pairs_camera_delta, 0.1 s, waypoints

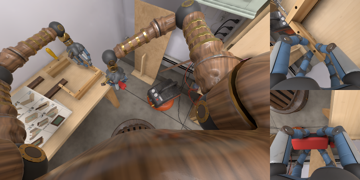R -134 -54 803, 1 43 90, -16 -89 42, 46, tips 0 -36 177, 30 -9 175, -10 29 173, -34 6 175. L -399 -221 852, 32 57 75, -54 76 -35, 13, tips 0 15 181, 42 0 174, -1 -18 180, -57 0 181. Base. Camera 743, 0 -42 -91

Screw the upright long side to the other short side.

R: position x=-9 y=-6 z=+2 rotation rx=+0.1 ry=-0.2 rz=-0.6 grip=-15 thumb thumb_x=+2 thumb_y=+30 thumb_z=-17 index index_x=-36 index_y=+9 index_z=-24 middle middle_x=+9 middle_y=-35 middle_z=-23 ring ring_x=+38 ring_y=-14 ring_z=-27 | L: position x=+3 y=+10 z=+16 rotation rx=+0.8 ry=-2.0 rz=+0.8 grip=-13 thumb thumb_x=+0 thumb_y=-13 thumb_z=-8 index index_x=-9 index_y=+2 index_z=+2 middle middle_x=+0 middle_y=+6 middle_z=-3 ring ring_x=+11 ring_y=+1 ring_z=-2 | base forward=+0 left=+0 turn_left=+0.0
